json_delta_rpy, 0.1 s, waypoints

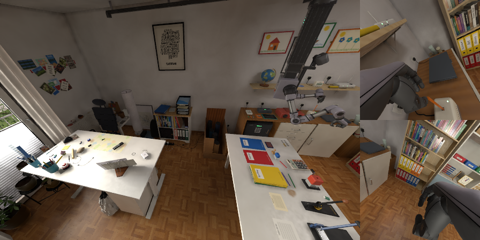R 520 -289 329, -8 10 -99, 96 27 -5, 8, tips 16 30 109, 22 63 110, 5 43 74, -11 40 66, -27 37 59. L 573 560 262, 6 6 -100, -68 -73 -8, 20, tips 15 -29 124, 22 -64 125, 5 -65 125, -11 -40 66, -27 -38 59. Base. Camera -275 -2045 1220, -48 67 -57, 83 55 -6

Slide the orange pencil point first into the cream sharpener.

{"right": {"position": {"x": 0.9, "y": -0.1, "z": 0.1}, "rotation": {"roll": 0.2, "pitch": -0.1, "yaw": 0.1}, "thumb": {"thumb_x": 0.1, "thumb_y": 0.1, "thumb_z": 0.0}, "index": {"index_x": 0.3, "index_y": 0.0, "index_z": 0.0}, "middle": {"middle_x": 0.0, "middle_y": 0.1, "middle_z": -0.4}, "ring": {"ring_x": -0.1, "ring_y": 0.0, "ring_z": 0.1}, "little": {"little_x": -0.3, "little_y": 0.0, "little_z": -0.5}}, "left": {"position": {"x": -16.5, "y": -49.7, "z": 26.4}, "rotation": {"roll": -0.2, "pitch": 0.2, "yaw": 0.0}, "grip": 0.22, "thumb": {"thumb_x": -0.1, "thumb_y": 0.4, "thumb_z": 0.0}, "index": {"index_x": -0.1, "index_y": -0.8, "index_z": 0.0}, "middle": {"middle_x": 0.0, "middle_y": -0.9, "middle_z": -0.4}, "ring": {"ring_x": -0.2, "ring_y": -0.2, "ring_z": -1.1}, "little": {"little_x": -0.1, "little_y": -0.1, "little_z": -0.1}}, "base": {"forward": 0.1, "left": -0.2, "turn_left": 0.0}}
